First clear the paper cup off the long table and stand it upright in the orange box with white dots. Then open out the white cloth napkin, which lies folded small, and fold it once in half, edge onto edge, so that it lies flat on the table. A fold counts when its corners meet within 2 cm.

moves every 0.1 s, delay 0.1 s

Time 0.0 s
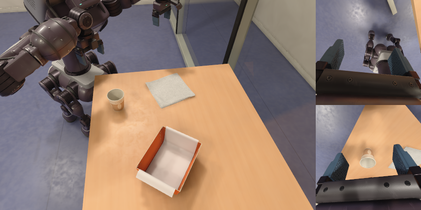C549 R427642445501600500560500580094e371619382 L506645533500600500440500420094e508614618

hold
R509505490497500497500
R524513474493501492500
R533519463491502488500
R535520460490502487500e492511498
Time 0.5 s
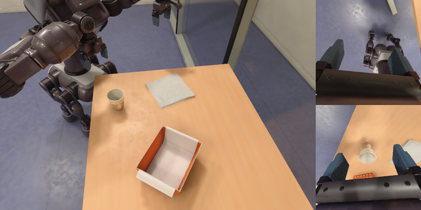C549 R434646438508599494561500579094e370621382 L506645533500600500440500420094e508614618

R535520461489502486500e492509498
R534521462488502486500
R531528465489501487500
R526535471489501487500
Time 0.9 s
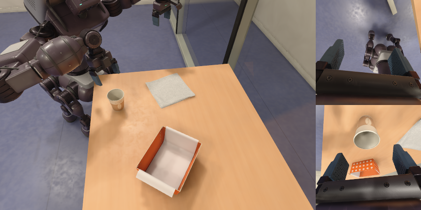C549 R449655421527594477563500577094e367626381 L506645533500600500440500420094e508614618

R517529482492501489500
R507513493
hold
hold
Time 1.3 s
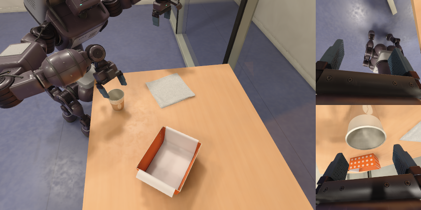C549 R455665414537588469564500577094e366632380 L506645533500600500440500420094e508614618

R500503500
R501513499
R501523500
R500528500
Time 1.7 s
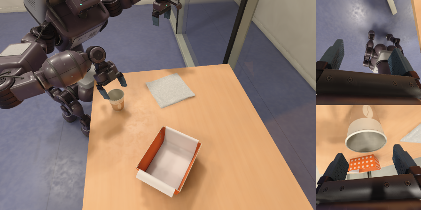C549 R455668414537588469564500577094e366633380 L506645533500600500440500420094e508614618

R500526500
R500516500
R500505500
hold
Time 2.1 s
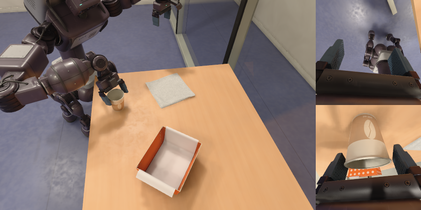C549 R455677414537588469564500577094e366638380 L506645533500600500440500420094e508614618

R500500500500500500497
hold
hold
hold
R499499500500500500497
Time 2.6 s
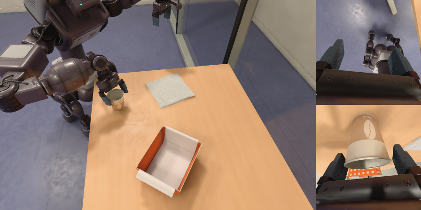C549 R455677414537588469564500577091e366638380 L506645533500600500440500420094e508614618

hold
R500500500500500500497
hold
R500500500500500500497
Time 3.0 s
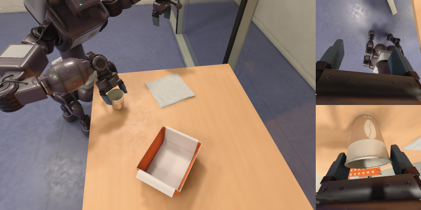C549 R455677414537588469564500577085e365638380 L506645533500600500440500420094e508614618

R500500500
R500500500500500500497
hold
hold
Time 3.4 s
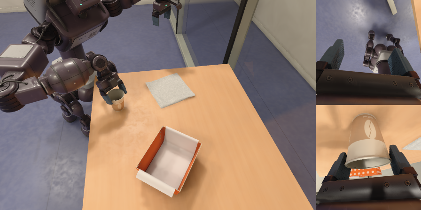C549 R455677414537588469564500577081e365638380 L506645533500600500440500420094e508614618

hold
R503483496500500500497e501489501 L509503502500514500482
R507466491500500500496 L517507504500528500464
R514459482499500500509 L521508506500533500500
R521465473500501500497 L521508506500534500460
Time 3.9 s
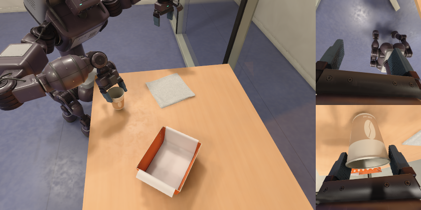C549 R456670412537587469564500577077e366634380 L510646534500600500425500434094e508614619

R525467468 L521508505500534500460
R526467467 L520508505500534500460
R526470466 L520507506500533499464
R528477464499501500500 L521508505500533499500
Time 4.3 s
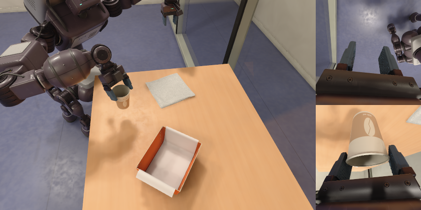C549 R466655400537588469565500576077e370630381 L519649536499600500402499478043e507615621

R530484462 L521509505500534500500
R531490460e523497504 L520508505500534500500
R532494459499501499497 L520507506500534500500
R533497458499502499496 L520507506500534500500
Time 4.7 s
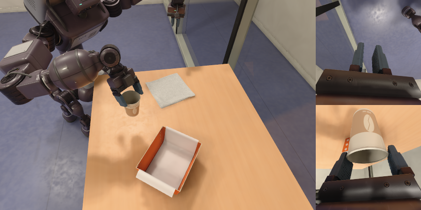C549 R479647383536588469565500576075e379629382 L528653539500600500404500528021e506616621

R533500457500501500509 L521508505500534500500
R533501457500501500497 L521508505500533499500
R532502458 L520508505500533499500
R531503460 L518507505500531500500
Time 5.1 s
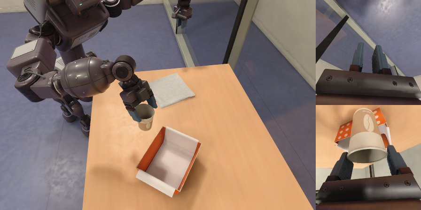C549 R493646365536588469567499575073e393629386 L537656541500600500430500571021e507617621

R527503465499501499509 L511505503500520500500
R523503471499502500497 L504502501
R520502475499501500496
R515501482499501499509 L500499500500500500500
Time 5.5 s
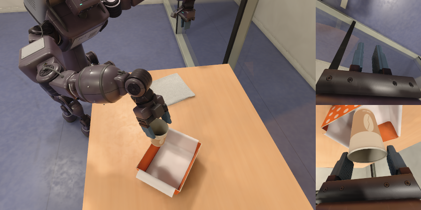C549 R505647350535588468568499574071e409628394 L542658542500600500454500589021e507618621

R507502491
R502501497499500500500
hold
R500500500500500500497
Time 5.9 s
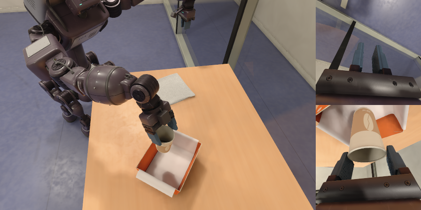C549 R509647345536587467568500573070e417627399 L542658542500600500454500589021e507618621

R500501500
R500501500500500500509
hold
R500500500500500500497
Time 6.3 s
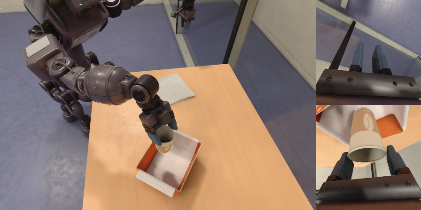C549 R509647345536587467568500573070e417627399 L542658542500600500454500589021e507618621

R500500500500500500496
R501509499500500500509
R503525498
R504538496500500500497
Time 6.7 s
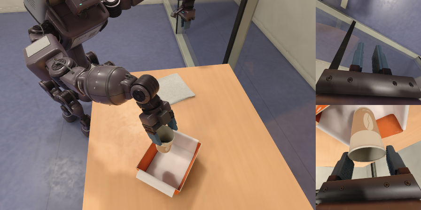C549 R509648345536587467568500573069e417628399 L542658542500600500454500589021e507618621

R505541495
R504536496
R503529498
R502523498
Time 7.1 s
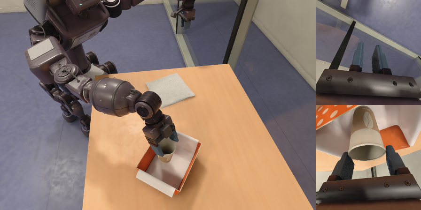C549 R511665343536588467568500573068e418636399 L542658542500600500454500589021e507618621

R502519499
R501512500500500500527
R500506500
hold
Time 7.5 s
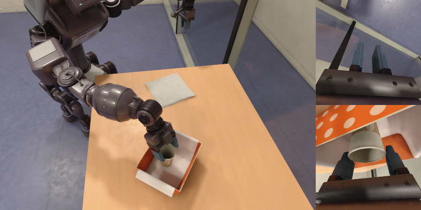C549 R512672343536587467568500573068e419639400 L542658542500600500454500589021e507618621

hold
hold
R499497500
hold
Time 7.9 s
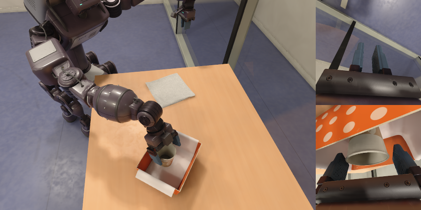C549 R512674342536587467568500573094e420640400 L542658542500600500454500589021e507618621

hold
hold
hold
hold
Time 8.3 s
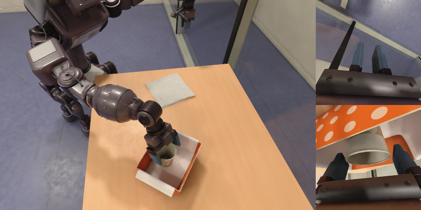C549 R512674342536587467568500573094e419640400 L542658542500600500454500589021e507618621

hold
R501479501
R501460506500501500494
R502462521502507500500
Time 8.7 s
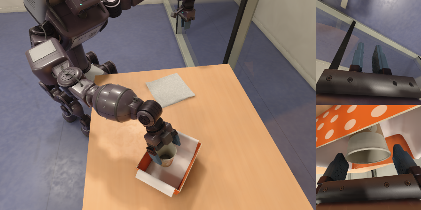C549 R512671342536588467568500573094e420638400 L542658542500600500454500589021e507618621

R504483536505514500486
R508499546507519499500
R508503552508520499492
R506501554508520499500
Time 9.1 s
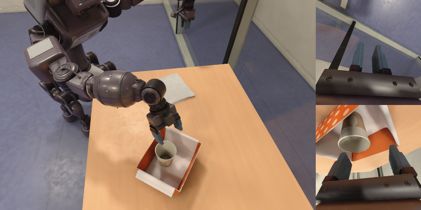C549 R514661356530589467580495559080e418634399 L542659542500600500454500589021e507618621

R506501555508521499493
R507504555508521499500
R508504555508520499492
R508502555508520499500
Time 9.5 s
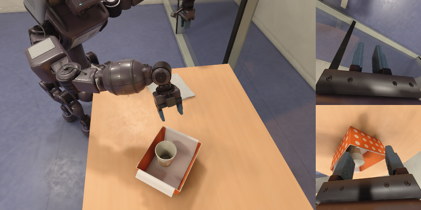C549 R516662380522593469594488531066e421634401 L542658542500600500454500589021e507618621

R508501556508521499493
R508503555508521499500
R507504554508521499492
R507503555508521499500e519508520
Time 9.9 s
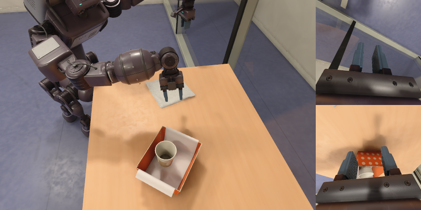C549 R520662404515596475599484499051e428636407 L542658542500600500454500589021e507618621

R508501556508520499493e520508523
R508502555507520499500e520507524
R508503554507521499492
R508504555508521499500
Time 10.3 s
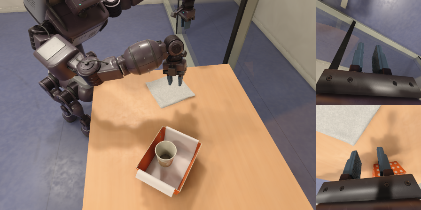C549 R523663428510598482593485468036e436639417 L542658542500600500454500589021e507617621

R508503555508520499494
R507507553508520499500
R507513550507521500500
R506523546506521501500
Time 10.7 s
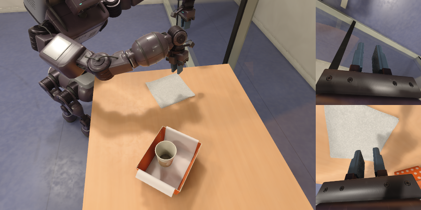C549 R526665452507599491579489439022e443642428 L542658542500600500454500589021e507617621

R506530543505521502500
R505535540505522503500 L500500500
R505536535504520503500
R503523521502512502500
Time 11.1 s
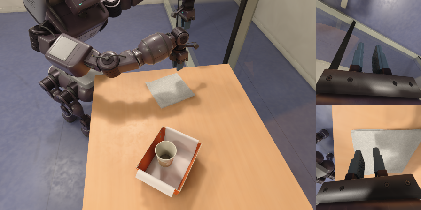C549 R529678471502600498555497417022e448649440 L542658542500600500454500589021e507617621

R501507507
R499499500501501500500
R499500500
R500501500500500500500
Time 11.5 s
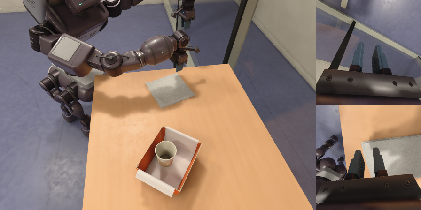C549 R529683477500600500546500411022e450651444 L542658542500600500454500589021e507617621

hold
hold
hold
R500500499
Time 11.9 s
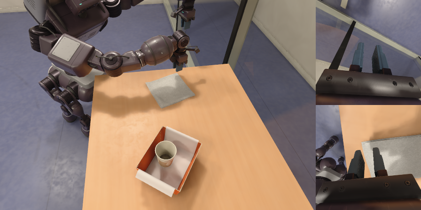C549 R529683477500600500545500411022e450652444 L542658542500600500454500589021e507617621

hold
R500499500
hold
hold
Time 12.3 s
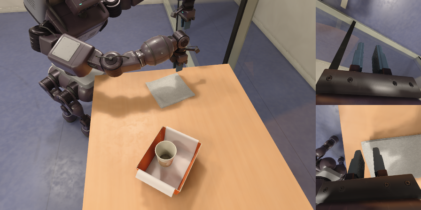C549 R529683476500600500546500411022e449652444 L542658542500600500454500589021e507617621

R505513497500502500500
R509524494500505500500
R507524496
R503515499
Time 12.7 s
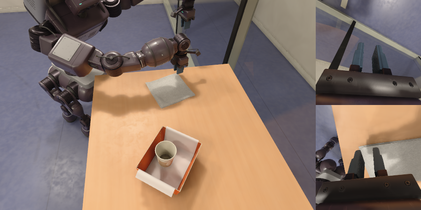C549 R531688475500600500542500409022e450653446 L542658542500600500454500589021e507617621

R501510500
R500509500
R500507500
hold
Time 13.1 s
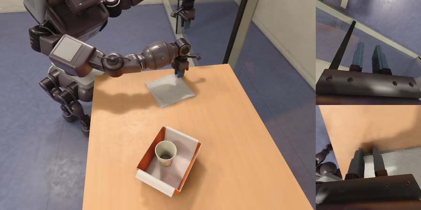C549 R532694475500600500542500409022e450655447 L542658542500600500454500589021e507617621

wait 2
R500501499
R500501499500501500495
hold
R500501500500500500500
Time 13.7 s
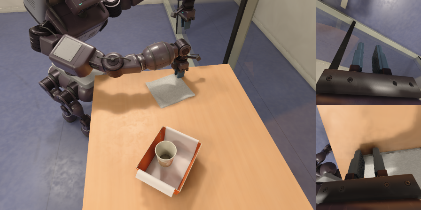C549 R532694475500600500541500409022e450655447 L542658542500600500454500589021e507617621

hold
hold
hold
R500501500500500500496
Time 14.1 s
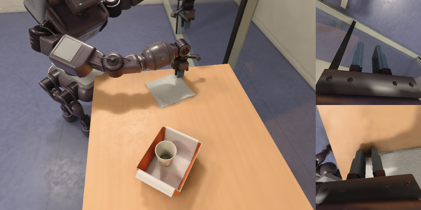C549 R532694475500600500541500409017e450655447 L542658542500600500454500589021e507617621

hold
R500501500500500500497
hold
R500501500500500500497
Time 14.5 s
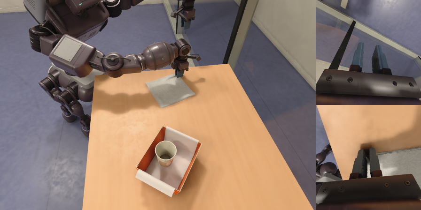C549 R532694475500600500541500409010e450655447 L542658542500600500454500589021e507617621

hold
R500501500500500500506
hold
hold
hold
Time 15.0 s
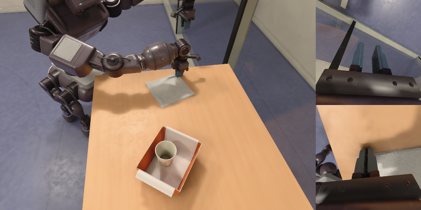C549 R532694475500600500541500409004e450655447 L542658542500600500454500589021e507617621

R500501500500500500497
hold
hold
hold
hold
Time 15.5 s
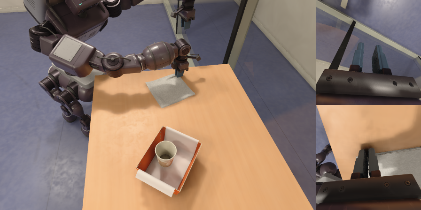C549 R532694475500600500541500409003e450655447 L542658542500600500454500589021e507617621

R500500500500500500505
R500500500500500500495
R500501500
hold
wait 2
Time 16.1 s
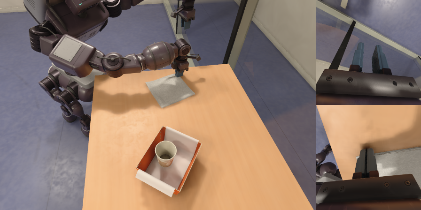C549 R532694475500600499541499409002e450655447 L542658542500600500454500589021e507617621

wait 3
R498482491
R495464481500501500500
R492457473501505500500e494485477
R490463470501508500500e493489477 L499500497
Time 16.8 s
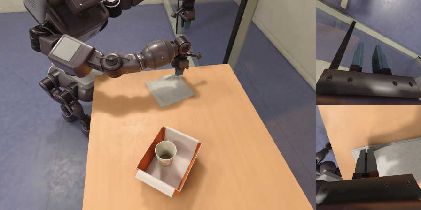C549 R531686471500600499541499409002e449652443 L542658542500600500454500589021e507617621

R490469465500510501500e491488475 L496504479e510501485
R489473461500511501500e489482471 L492506460
R487479458500513500500e485480468 L490506451
R486485456499514500500e482483468 L489508451
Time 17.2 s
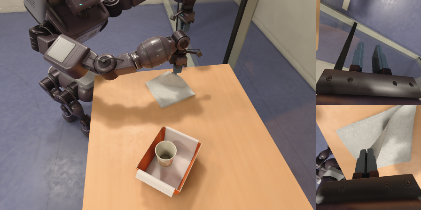C549 R526672456500600500527500404002e445646432 L540659534500600500454500589021e511618615

R486494455500514501500e482492471 L489507452
R486502454500514501500 L490508451
R486509454500514500500 L490508451
R487511458500512500500 L490508453
